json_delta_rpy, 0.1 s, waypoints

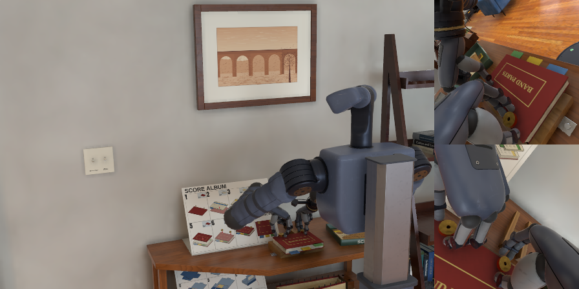R 497 -8 68, 0 0 -100, 100 3 0, 27, tips 15 25 124, 24 68 126, 7 68 125, -10 43 56, -22 41 51. L 494 101 69, 0 1 -100, 35 94 1, 27, tips 16 -23 125, 24 -65 126, 6 -66 126, -10 -41 57, -22 -41 52. Base. Camera -1315 902 886, 94 -27 -20, -28 -96 -3

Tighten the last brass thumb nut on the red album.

{"right": {"position": {"x": -0.8, "y": -0.7, "z": 0.2}, "rotation": {"roll": 0.0, "pitch": 0.3, "yaw": 37.1}, "grip": 0.31, "thumb": {"thumb_x": 0.0, "thumb_y": -1.8, "thumb_z": 0.0}, "index": {"index_x": 0.0, "index_y": 1.7, "index_z": 0.0}, "middle": {"middle_x": 0.0, "middle_y": 1.5, "middle_z": 0.0}, "ring": {"ring_x": 0.1, "ring_y": -2.3, "ring_z": 6.6}, "little": {"little_x": 1.0, "little_y": -1.9, "little_z": 5.9}}, "left": {"position": {"x": -1.2, "y": -1.2, "z": 0.5}, "rotation": {"roll": -0.1, "pitch": -0.1, "yaw": 36.9}, "grip": 0.33, "thumb": {"thumb_x": -1.0, "thumb_y": -0.5, "thumb_z": 0.0}, "index": {"index_x": -0.6, "index_y": -5.3, "index_z": -0.6}, "middle": {"middle_x": 1.0, "middle_y": -4.3, "middle_z": 0.0}, "ring": {"ring_x": 0.0, "ring_y": 1.3, "ring_z": 6.8}, "little": {"little_x": 0.1, "little_y": 1.7, "little_z": 4.6}}, "base": {"forward": 0.4, "left": 0.1, "turn_left": 0.0}}
